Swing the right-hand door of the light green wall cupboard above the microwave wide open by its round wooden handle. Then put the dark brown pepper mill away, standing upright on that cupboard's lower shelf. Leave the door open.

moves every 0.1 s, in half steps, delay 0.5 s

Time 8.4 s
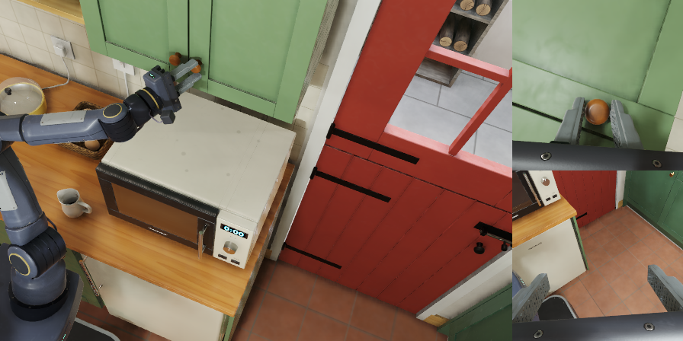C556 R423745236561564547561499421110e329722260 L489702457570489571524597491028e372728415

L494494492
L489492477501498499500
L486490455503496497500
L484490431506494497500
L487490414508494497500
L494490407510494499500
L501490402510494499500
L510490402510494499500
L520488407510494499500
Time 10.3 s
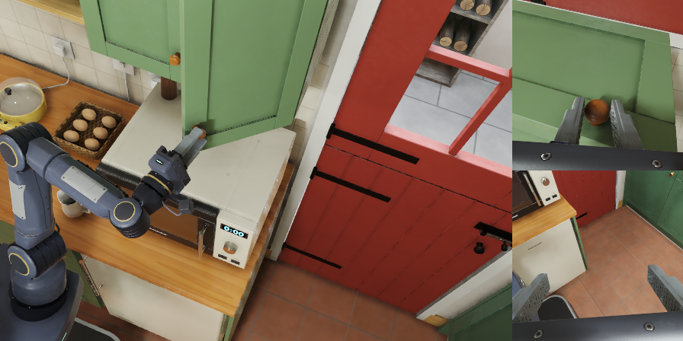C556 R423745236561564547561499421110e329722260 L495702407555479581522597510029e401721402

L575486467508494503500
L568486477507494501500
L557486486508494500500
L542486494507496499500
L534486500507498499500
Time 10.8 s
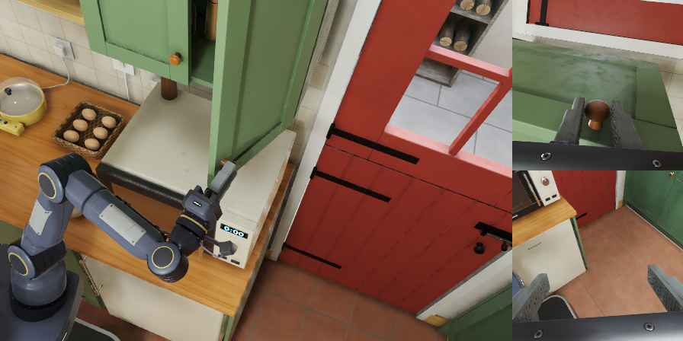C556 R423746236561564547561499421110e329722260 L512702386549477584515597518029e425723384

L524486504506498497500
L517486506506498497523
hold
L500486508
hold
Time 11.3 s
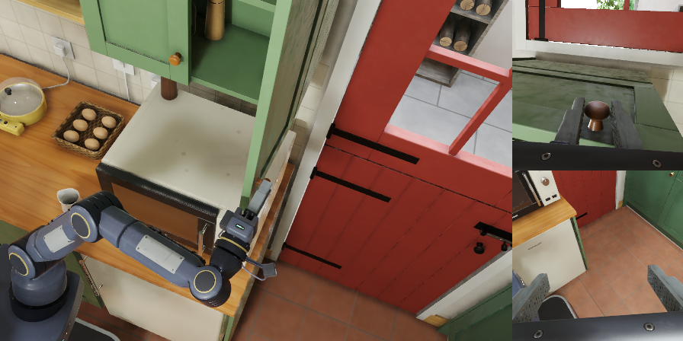C556 R423746236561564547561499421110e328722260 L531702377545477586509597522029e442733368

hold
hold
hold
R499498501 L500500500
hold
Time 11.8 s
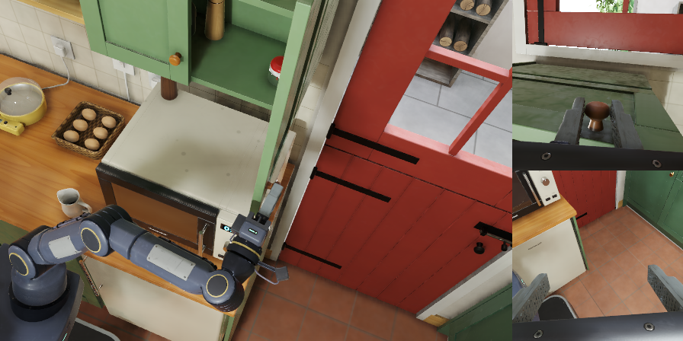C556 R423746236561564547561499421110e328722260 L536702375543477587507597523028e446737364

hold
hold
hold
hold
hold
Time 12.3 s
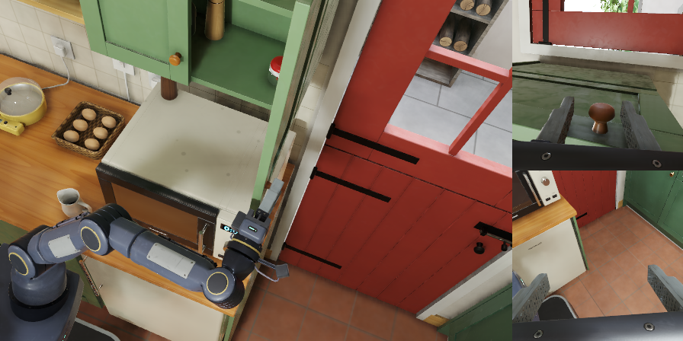C556 R423746236561564547561499421110e329722260 L536701376543474586508597525051e446737364

L496498504
L494498506
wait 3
L490504487
L480512469
L467522448499502499500
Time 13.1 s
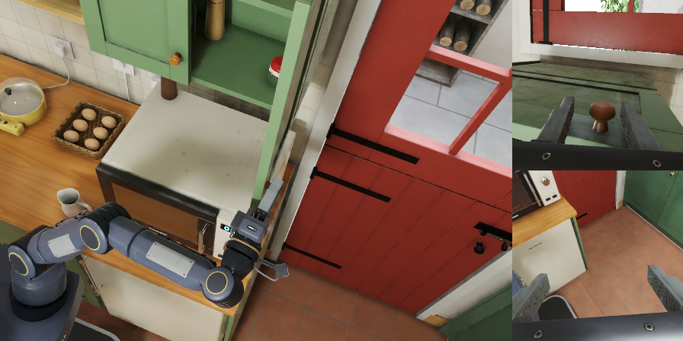C556 R423745236561564547561499421110e329722260 L536701377543474586509597525051e446737364

L456530436496506496503
L446538446490514490500
L439540468486520486505
R497498503 L439536493482524484500e445460550
L446532509479526482503
L451530519477526483500
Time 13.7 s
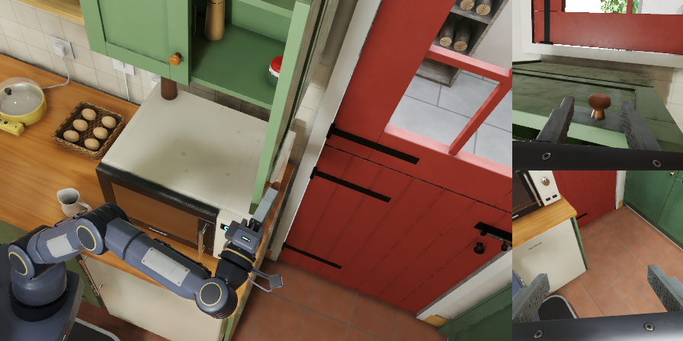C556 R423745236561564547561499421110e329722260 L533703372543474586509597525051e444736363

L452530523477524483503
L451532533475520483500
L448534541473516485503
L445536555472512483500
L444538574469506480503
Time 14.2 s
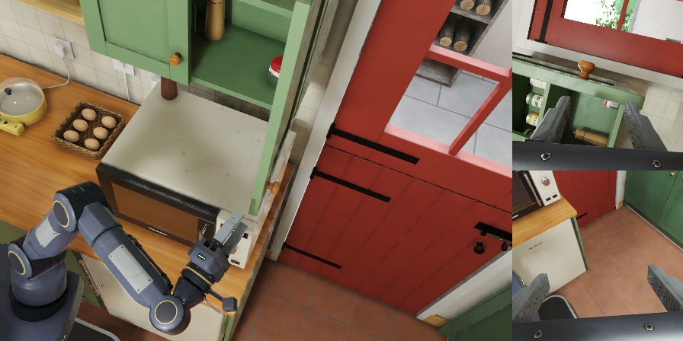C556 R422745236561564547561499421110e329723260 L518714362557478579525596509060e431726373

L448538584470498482500
L449538591473492482500
L451536595473488482500
L454534595473486482505
L454534595476486482500
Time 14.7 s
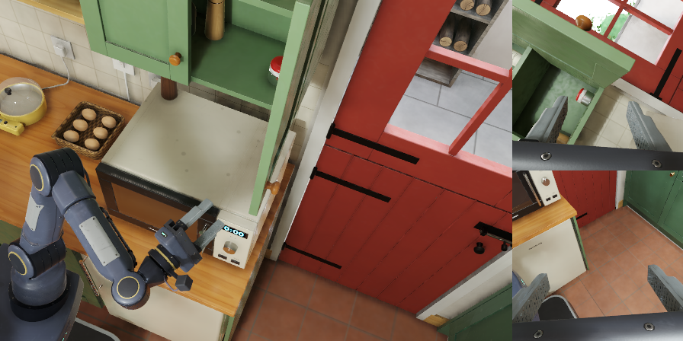C556 R423745236561564547561499421110e329723260 L504723372568486572540590481066e416721391

L454534595477486480503
L455534593477486480500
L455536596477484480500
L452536596477484477500
L454534592479484479505
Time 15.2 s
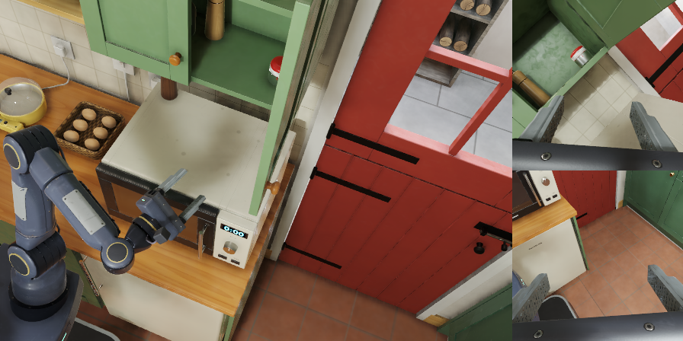C556 R422745236561564547561499421110e329723260 L491733396561493579557573462074e399721403

L454534595479482479500
L455534593480482477503
L454536595480482475500
L455536591482482476500
L454534592483482475500
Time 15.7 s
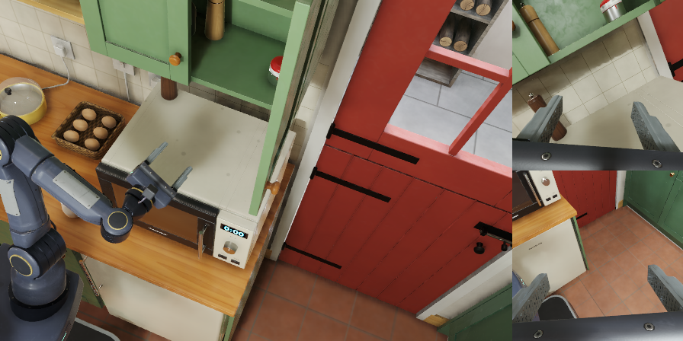C556 R422745236561564547561499421110e329723260 L479743422549500587575551458077e384723409

L455534591484482476505
L462534592486484477500
L471530595489486480500
L482526598493488484500
L495522593494492489500
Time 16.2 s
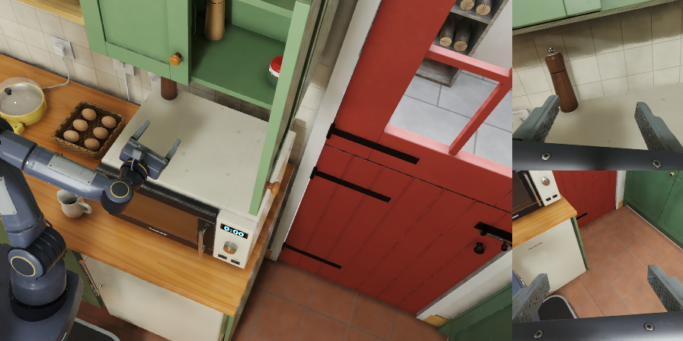C556 R422745236561564547561499421110e329723260 L466753448535507593590525464085e373725409

L503514571
L506506548
L506500523
L503498506500500500500
hold
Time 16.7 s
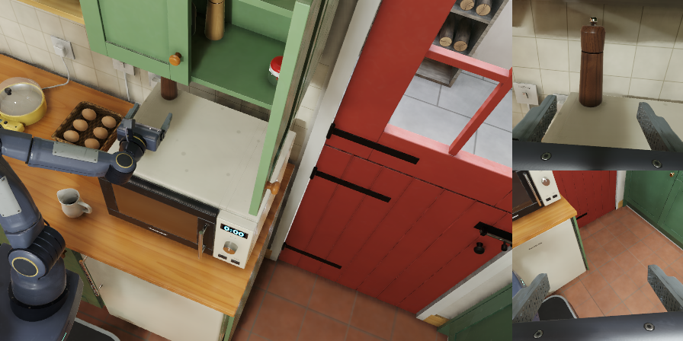C556 R422745236561564547561499421110e329723260 L457762474523513596597502476090e373724407

hold
hold
hold
L501500496
hold
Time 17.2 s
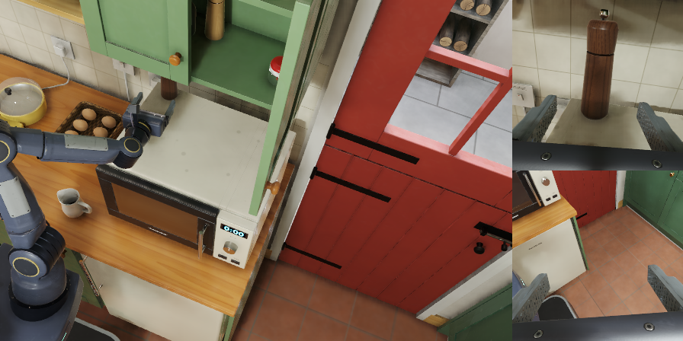C556 R422745236561564547561499421110e329723260 L458764486522514597598500478090e379722406

L501500499
L500500500
hold
L500500500500500500483
L501500516
L504500535
L510502561
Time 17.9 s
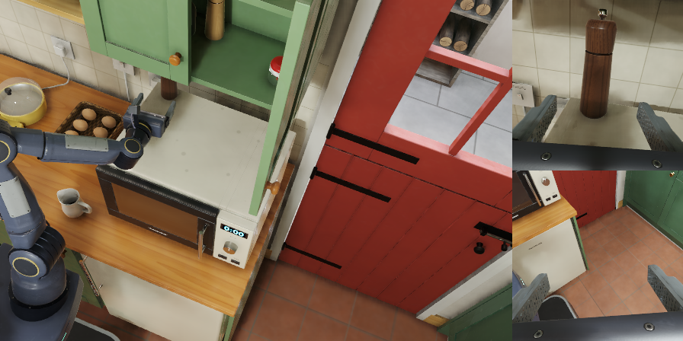C556 R422745236561564547561499421110e329723260 L458764485522514597598500478090e379722406

L516504586
L517504590
L516504583499500501500
L510504564
L506502542500500500460
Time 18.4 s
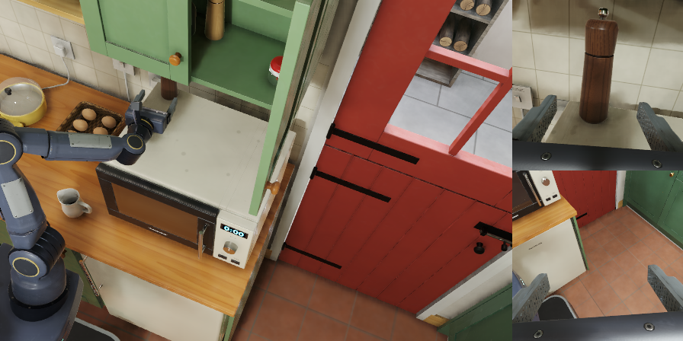C556 R422745236561564547561499421110e329723260 L460765490522514597598500478084e382722405

L501500521500500500460
L500498508500500500460
L497498503500500500490
L499498501501500499490
L497498500501500499490
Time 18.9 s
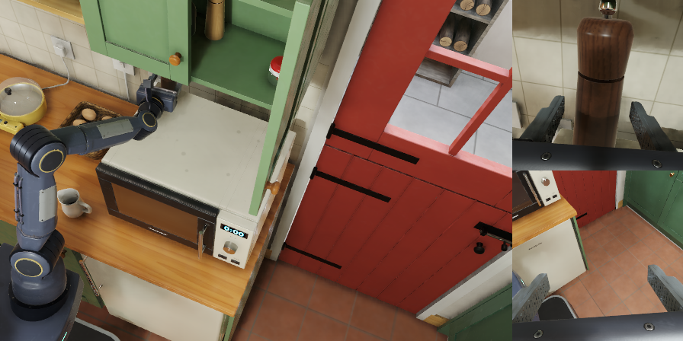C556 R423745236561564547561499421110e329723260 L464766510521514597598500478073e405721402

L499498499500500500500
hold
hold
hold
hold
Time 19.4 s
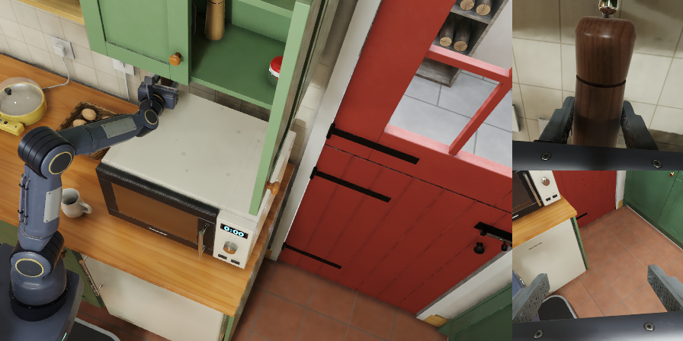C556 R422745236561564547561499421110e329723260 L464766513521514597598500478048e409722402

hold
hold
L496496499
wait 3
L500486489
L501476473
L503480441
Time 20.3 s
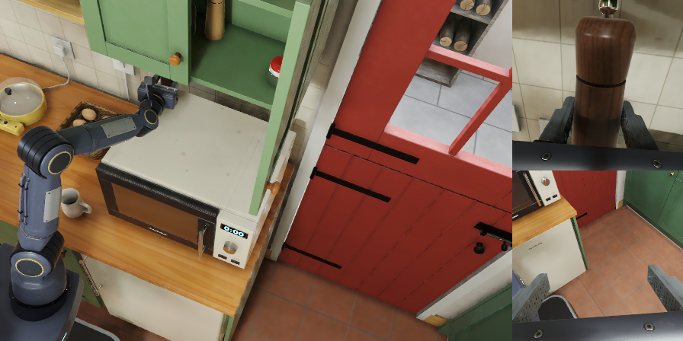C556 R423745237561564547561499421110e329723260 L464766513521514597598500478048e408722402

L505488409
L508492392
L510494388
L510494388
L510492388
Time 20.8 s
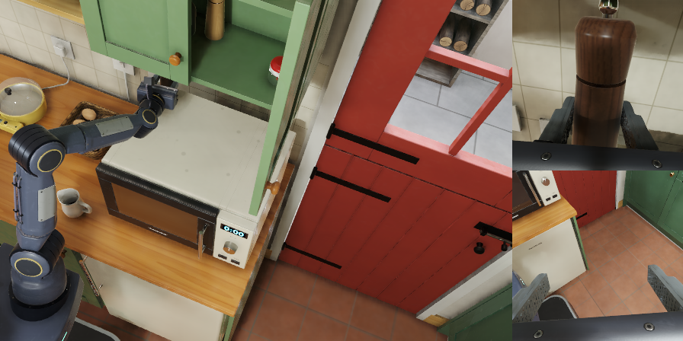C556 R423745237561564547561499421110e329723260 L464764511521514597598500478048e404721402

L514488392
L520480395500502500500
L528460404500506500500
L537440418501508499500
L548424440501512499500
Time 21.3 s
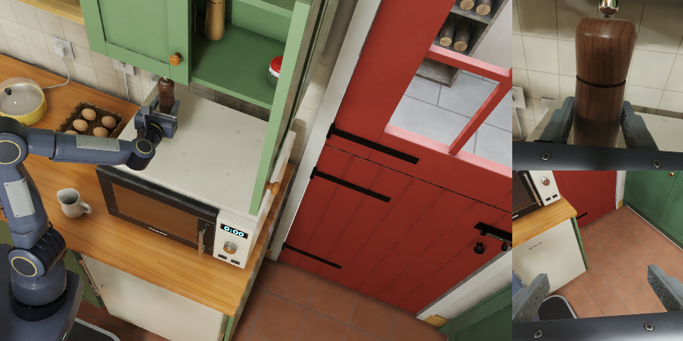C556 R422745236561564547561499421110e329723260 L467761480522514597598500478048e385722406

L555412459500514500500
L556406472500514500500
L558402476501516499500
L555402479501516499500
L555402479501516499500
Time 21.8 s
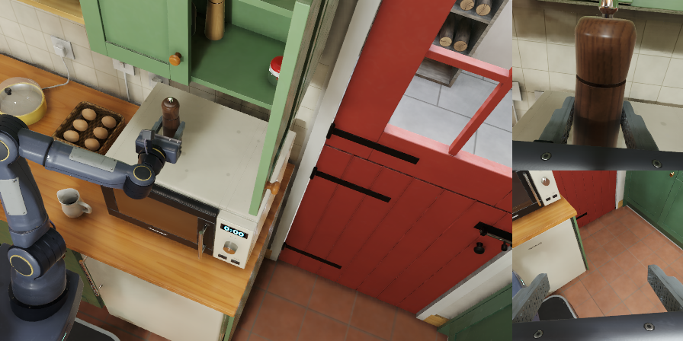C556 R422745236561564547561499421110e329723260 L474751454526514595596500473048e384723409

L555402479501516499500
L557402477501516499500
L555406481501516499500
L551414489501514499500
L541434501501510499500
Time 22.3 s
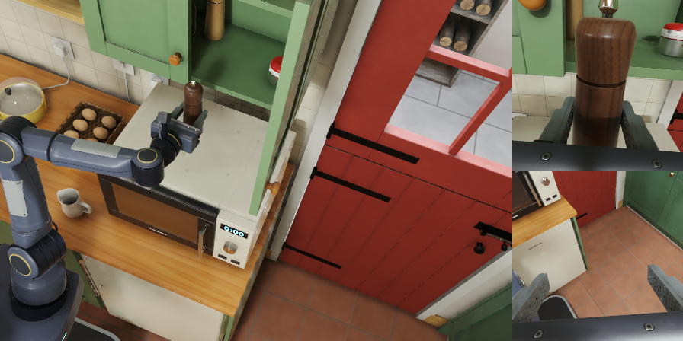C556 R422745236561564547561499421110e329723260 L490726447539515591592500461048e389722408

L527460513501506499500
L511480514
L500492506
L496496501501500499500
hold
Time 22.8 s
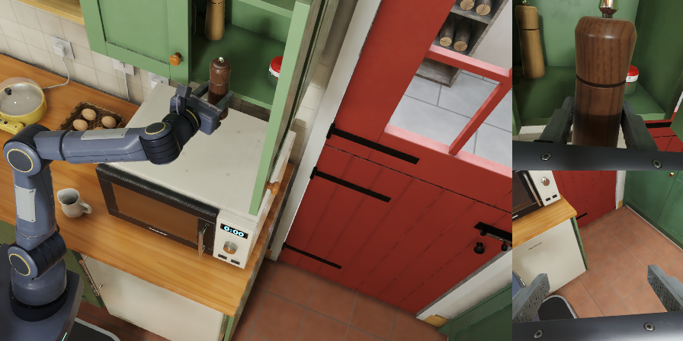C556 R423745236561564547561499421110e329723260 L505701443551515585586500448048e402721402

L497500503
L501500516
L509500534
L519502555
L526504573
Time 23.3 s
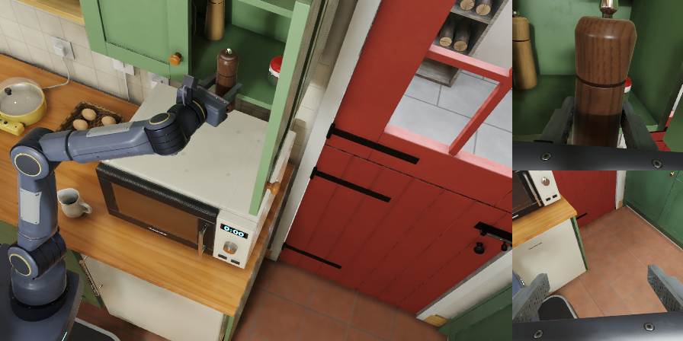C556 R423745236561564547561499421110e329723260 L508698444553514584585500447048e406721400

L530504583
L530504583
L523504571
L519504558
L511508540
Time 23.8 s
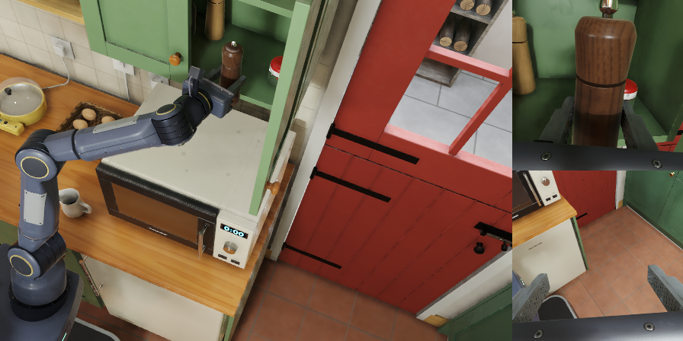C556 R423745236561564547561499421110e329723260 L512699453553514584585500447048e408721399

L506512525
L500514511
L499516504500500500522
L497508500
hold
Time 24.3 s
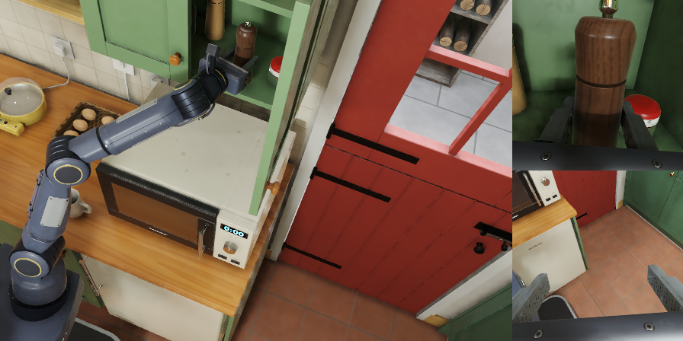C556 R423745236561564547561499421110e329723260 L519701473553514584585500447048e421725399

hold
hold
hold
hold
hold
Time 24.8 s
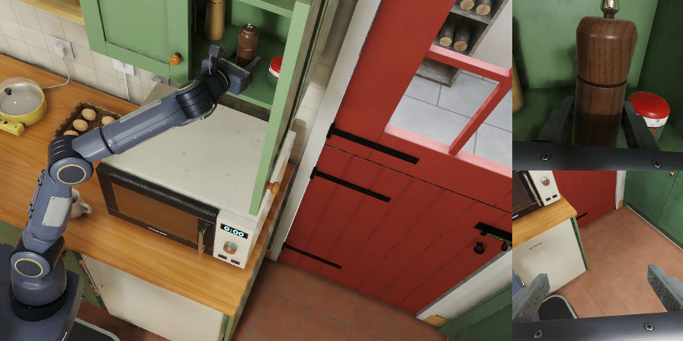C556 R423745236561564547561499421110e329723260 L520704475553514584585500447051e421725399

hold
hold
L496500501
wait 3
L487496484
L476496468
L462492445
L452492427
L450492414
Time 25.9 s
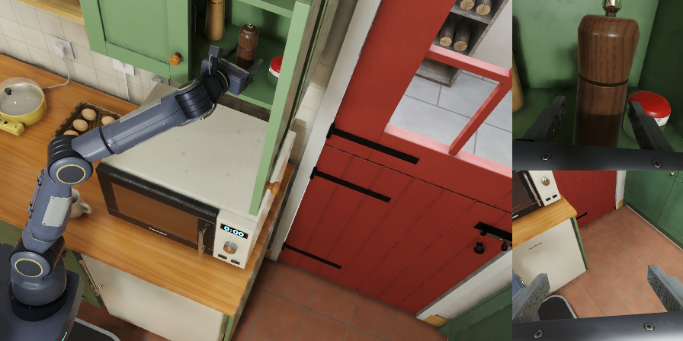C556 R423745236561564547561499421110e329723260 L520704475553514584585500447070e421725399

L453492408
L456494411
L459494414
L469494435
L477496455
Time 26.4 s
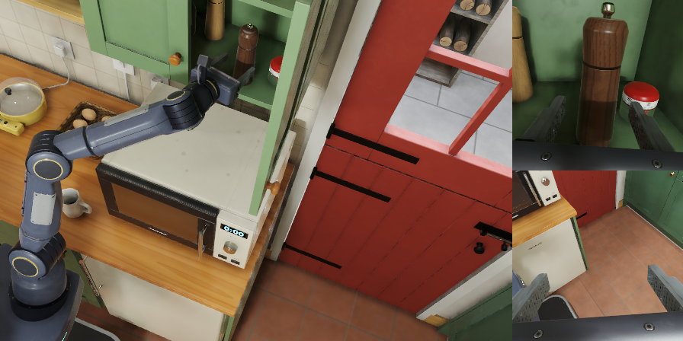C556 R423745236561564547561499421110e329723260 L514704466553514584585500447070e410722399

L489500480
hold
hold
hold
L497498500
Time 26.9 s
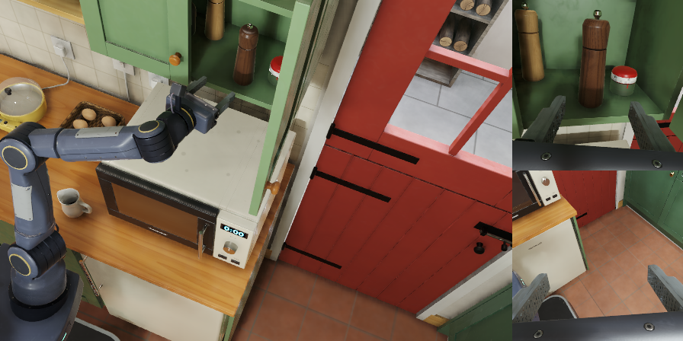C556 R422745236561564547561499421110e329723260 L502702441553513584585500447070e398721403

hold
hold
hold
hold
hold
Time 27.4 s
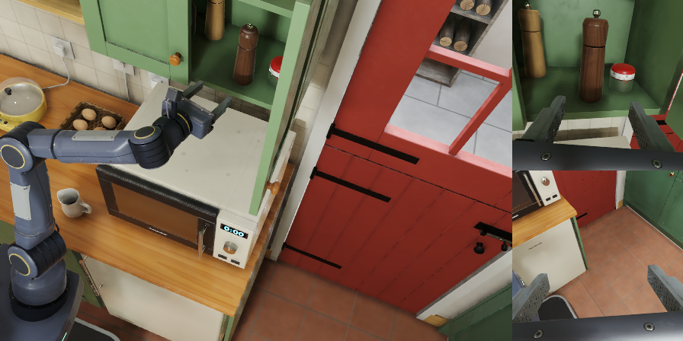C556 R423745236561564547561499421110e329723260 L501702439553514584585500447070e398721404

hold
hold
hold
hold
hold
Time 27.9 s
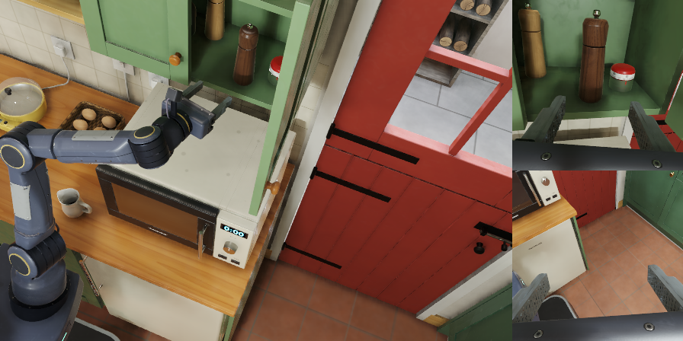C556 R422745236561564547561499421110e329723260 L501702439553514584585500447070e398721404

done
